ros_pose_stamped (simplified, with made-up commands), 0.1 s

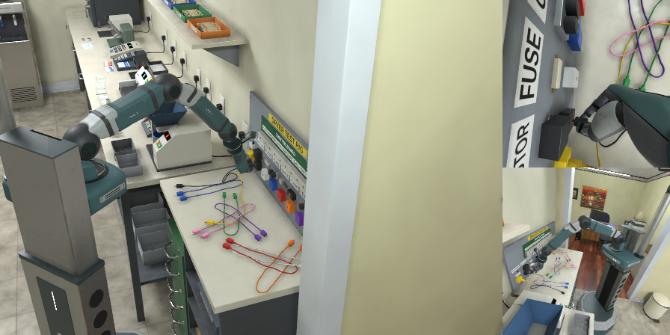R 736 -216 906, 84 6 -53, -50 -29 -82, 0, tips 14 37 124, 16 59 127, 7 45 63. Base. Camera -946 -1194 2007, 75 44 -50, 50 -86 0
pose: {position: {x: 0.7362, y: -0.2158, z: 0.9059}, orientation: {x: -0.711, y: 0.511, z: -0.371, w: 0.310}}
gripper: {position: 0.0000}
thumb: {thumb_x: 0.0137, thumb_y: 0.0368, thumb_z: 0.1236}
index: {index_x: 0.0156, index_y: 0.0588, index_z: 0.1265}
middle: {middle_x: 0.0068, middle_y: 0.0446, middle_z: 0.0626}
base: {forward: 0.0000, left: 0.0000, turn_left: 0.000}

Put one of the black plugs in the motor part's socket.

pose: {position: {x: 0.7439, y: -0.2214, z: 0.9068}, orientation: {x: -0.712, y: 0.509, z: -0.374, w: 0.308}}
thumb: {thumb_x: 0.0208, thumb_y: 0.0657, thumb_z: 0.1107}
index: {index_x: 0.0226, index_y: 0.0258, index_z: 0.1105}
middle: {middle_x: 0.0067, middle_y: 0.0446, middle_z: 0.0634}
